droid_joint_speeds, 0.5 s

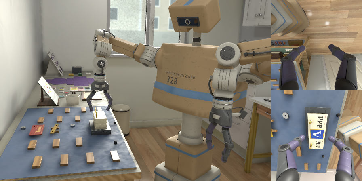R joints 128 59 -126 129 -76 11 6, 303 -366 122, 0 -1 -100, -86 51 0, 68, tips 0 -42 146, 0 42 147. L joints 127 46 -121 120 -74 18 40, 344 316 151, 0 0 -100, 51 86 0, 68, tips 0 43 146, 0 -42 147. Torso joints 490. Base. Camera 1074 673 518, -69 -69 -22, -72 70 3

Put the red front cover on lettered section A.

[0.15, -0.02, 0.01, 0.00, -0.06, 0.15, 0.00, 0.46, 0.000, 0.000, 0.000, 0.000, 0.000, 0.000, 0.00, 0.00, 0.00, 0.00, 0.00, 0.00, 0.00, 0.46, 0.000, 0.000, 0.000, 0.000, 0.000, 0.000, 0.000, 0.000, 0.000, 0.000]
